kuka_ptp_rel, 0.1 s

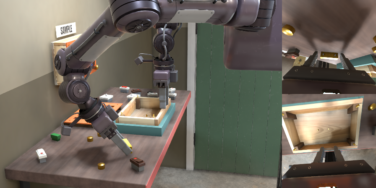R joints 110 11 -117 120 -60 6 15, 332 -12 63, 0 0 -100, 0 -100 0, 33. L joints 97 44 -127 85 -71 42 -22, 398 246 19, -50 -31 -81, 53 -85 0, 75. Torso joints 751. Base. Camera 98 1119 432, 26 -92 -28, -96 -26 -3

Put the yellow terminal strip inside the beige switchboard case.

R: PTP_REL {A1 -0.12, A2 -0.03, A3 -0.11, A4 -0.05, A5 0.06, A6 -0.15, A7 -0.04}
R: GRIP(32.9)
L: PTP_REL {A1 -0.88, A2 -1.43, A3 -0.88, A4 -2.52, A5 -0.72, A6 2.94, A7 -2.10}
